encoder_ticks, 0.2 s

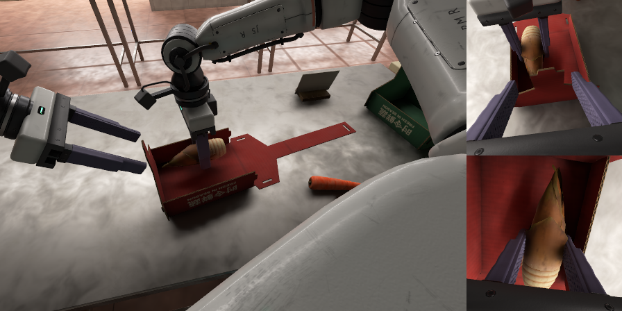R joints 109 37 -119 97 -76 72 -23, 479 -194 45, -1 0 -100, 97 -22 -1, 49. L joints 84 24 -81 79 -60 66 -55, 488 -61 140, -16 -70 -70, -97 23 0, 80. Torso joints 338. Base. Head -35 49. Camera 134 -46 464, 54 -38 -75, -58 -82 0
3286,2468,692,3153,1180,2863,1785,49,3003,2324,1128,2949,1360,2803,1422,80,338,0,0,2048,1646,2602

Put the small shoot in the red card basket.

3262,2462,676,3150,1159,2830,1791,45,3002,2324,1127,2949,1359,2802,1421,80,339,0,0,2048,1646,2602
